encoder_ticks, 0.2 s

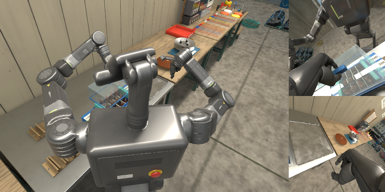R joints 62 50 -41 105 48 -95 45, 524 -299 1121, 0 0 -100, 98 -18 0, 14, tips 15 27 124, 15 67 125, 6 44 74, -10 40 66, -21 39 59. L joints 88 23 -68 71 119 -104 -77, 454 75 1158, 0 0 -100, 70 72 0, 1, tips 15 -36 123, 16 -60 125, 6 -44 63, -10 -42 56, -22 -42 51. Torso joints 382. Base. Camera -325 55 1753, 72 -16 -68, -15 -99 7
2751,2617,1581,3244,2599,969,2564,14,15,27,124,15,67,125,6,44,74,-10,40,66,-21,39,59,3047,2307,1274,2851,3400,866,1169,1,15,-36,123,16,-60,125,6,-44,63,-10,-42,56,-22,-42,51,382,0,0,2048

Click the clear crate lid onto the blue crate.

2751,2616,1581,3244,2599,969,2564,14,15,27,124,15,67,125,6,44,74,-10,40,66,-21,39,59,3019,2315,1281,2851,3405,876,1152,0,19,-64,110,22,-31,110,6,-44,63,-11,-42,56,-22,-42,51,382,0,0,2048
